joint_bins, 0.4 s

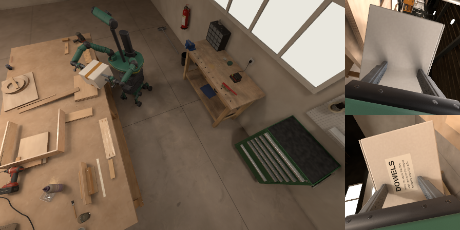R joints 39 44 27 78 66 95 -27, 559 -133 219, 5 100 -1, 0 -1 -100, 80. L joints 55 54 57 80 48 81 -20, 557 126 221, 5 -100 1, 1 1 100, 80. Torso joints 533. Base. Camera 1263 1379 1493, -42 -16 -89, -43 90 4

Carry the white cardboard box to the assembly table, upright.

128 128 128 128 128 128 128 185 128 128 128 128 128 128 128 185 128 124 119 121
